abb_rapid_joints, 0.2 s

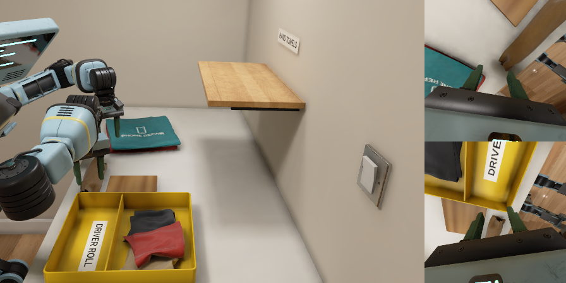R joints 134 22 -81 105 102 -96 -32, 459 -38 120, 0 6 -100, -90 -44 -3, 51. L joints 142 59 -91 116 102 -97 -6, 466 279 114, 3 0 -100, -90 -44 -3, 54. Torso joints 278. Base. Camera 669 -1016 661, 12 91 -40, 99 -11 5
T_ROB_R: MoveAbsJ [134.3,21.9,-81.1,104.7,101.8,-96.1,-32.0], vmax, fine, tool0;
T_ROB_R: g_MoveTo 50.5;
T_ROB_L: MoveAbsJ [142.0,59.0,-91.0,116.1,102.3,-96.9,-6.0], vmax, fine, tool0;
T_ROB_L: g_MoveTo 53.9;
Set_torso [278.4];
Set_base [0.0,0.0,0.0];

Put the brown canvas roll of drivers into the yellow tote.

T_ROB_R: MoveAbsJ [134.7,14.6,-82.3,100.2,101.2,-95.7,-20.9], vmax, fine, tool0;
T_ROB_R: g_MoveTo 53.5;
T_ROB_L: MoveAbsJ [141.0,58.9,-90.2,117.2,102.6,-97.1,-12.8], vmax, fine, tool0;
T_ROB_L: g_MoveTo 56.9;
